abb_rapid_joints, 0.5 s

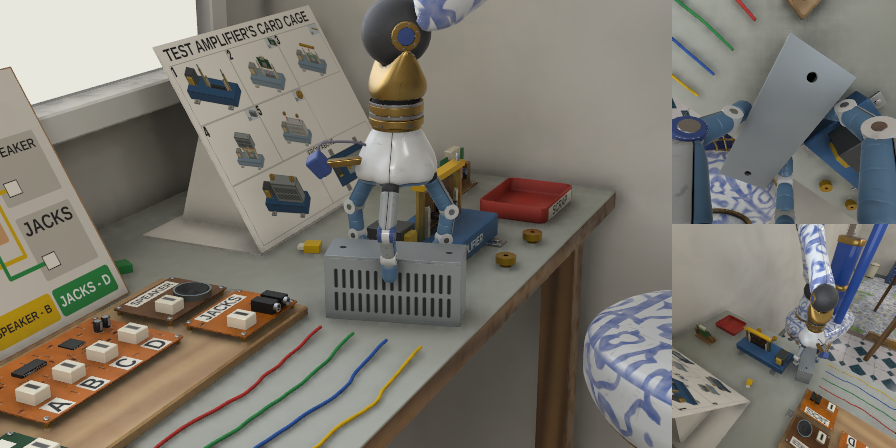R joints 8 24 57 112 -24 57 117, 368 256 67, 0 0 -100, 57 -82 0, 73, tips 0 -44 148, 40 23 147, -38 23 146. Torso joints 407. Camera -462 1105 503, 70 -64 -32, -68 -73 -2
MoveAbsJ [7.5,23.6,57.4,112.4,-23.9,56.7,116.6], vmax, fine, tool0;
g_MoveTo 73.3;
Set_thumb [0.0,-43.8,147.6];
Set_index [39.6,23.1,146.7];
Set_middle [-37.6,23.5,146.5];
Set_torso [407.4];

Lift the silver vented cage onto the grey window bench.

MoveAbsJ [7.4,23.6,57.3,112.6,-24.1,56.5,116.7], vmax, fine, tool0;
g_MoveTo 101.5;
Set_thumb [0.0,-60.1,146.8];
Set_index [49.2,28.8,146.8];
Set_middle [-49.5,29.6,146.6];
